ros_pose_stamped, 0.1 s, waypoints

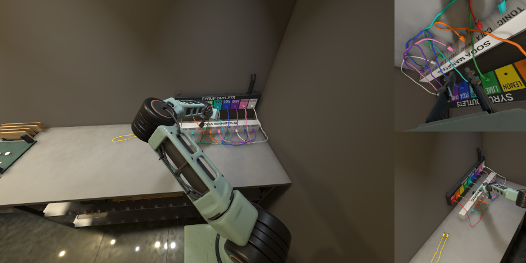R 714 -42 185, 58 -38 -72, 49 87 -7, 30. Base. Head -4 44. Camera 2 130 756, 72 -5 -69, -7 -100 0
pose: {position: {x: 0.7135, y: -0.0419, z: 0.1848}, orientation: {x: 0.224, y: 0.900, z: -0.126, w: 0.353}}
gripper: {position: 0.0295}
base: {forward: 0.0000, left: 0.0000, turn_left: 0.000}
head: {pan: -0.069, tilt: 0.767}

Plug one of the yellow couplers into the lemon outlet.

pose: {position: {x: 0.6775, y: 0.0178, z: 0.1753}, orientation: {x: 0.305, y: 0.873, z: -0.134, w: 0.357}}
base: {forward: -0.0003, left: -0.0002, turn_left: 0.000}
head: {pan: -0.066, tilt: 0.769}
